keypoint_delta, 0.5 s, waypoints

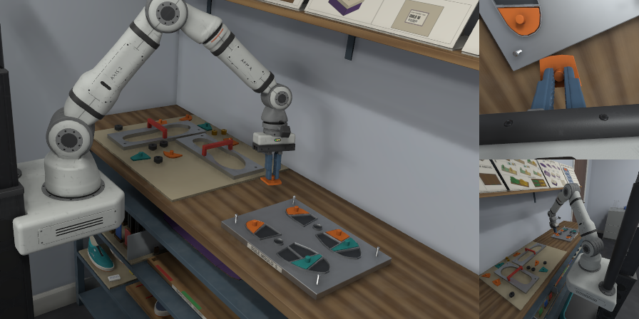R 150 655 1375, 5 99 -16, -94 0 -33, 11. Base. Camera 763, 4 41 91, 100 -9 0

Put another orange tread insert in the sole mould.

R538500348456501482479501520 B500500500
